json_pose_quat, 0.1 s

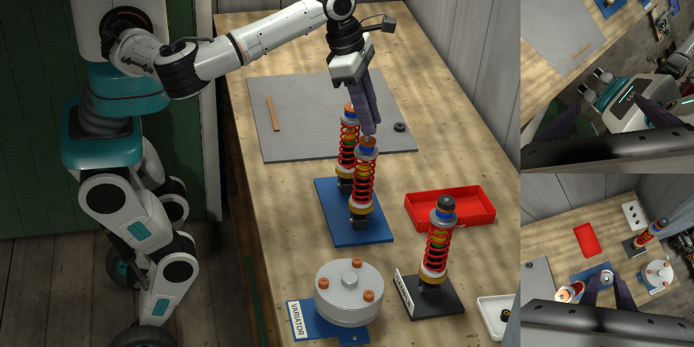R 506 -525 284, 29 -18 -94, -53 -85 0, 29. L 276 92 466, -28 -31 -91, -51 -76 42, 128. Base. Camera 76 -1685 1124, 14 77 -62, 98 -18 -1
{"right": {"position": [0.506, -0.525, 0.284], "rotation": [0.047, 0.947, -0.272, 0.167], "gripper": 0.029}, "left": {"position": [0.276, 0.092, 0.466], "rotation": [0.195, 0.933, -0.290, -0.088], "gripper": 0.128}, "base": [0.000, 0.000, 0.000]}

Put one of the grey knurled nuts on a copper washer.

{"right": {"position": [0.506, -0.525, 0.281], "gripper": 0.000}}
